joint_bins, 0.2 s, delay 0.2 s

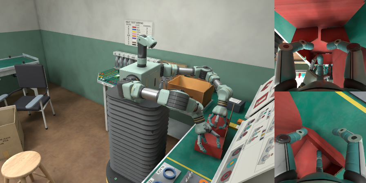R joints 101 17 -122 109 -153 95 69, 560 -117 64, 55 -26 -79, -83 -16 -53, 85, tips 0 -48 146, 40 23 146, -52 25 146. L joints 88 34 -99 87 -92 71 55, 548 94 69, -1 -44 -90, 88 42 -22, 38, tips 0 27 132, 23 -14 133, -23 -13 132. Torso joints 281. Base. Camera 650 -1070 801, -48 78 -41, 85 53 1

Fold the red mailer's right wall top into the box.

126 130 127 128 125 125 128 133 128 125 128 133 130 128 124 130 128 128 128 128 128 128 128 128 86 128 128 128 128 128 128 128 128 128 128 128 128 128
